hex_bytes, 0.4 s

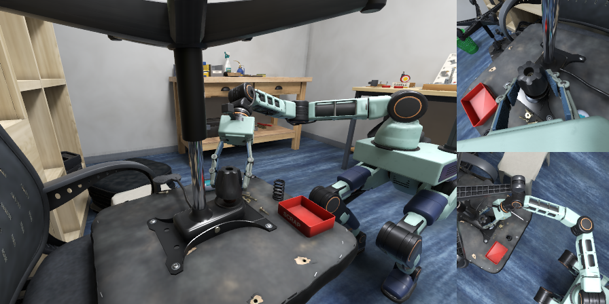R 4 249 493, -14 68 -72, -98 -2 17, 66. Base. Camera 886, 0 33 94, 100 0 0

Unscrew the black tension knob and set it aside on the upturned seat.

9467E06F77F27EB81B979800800800
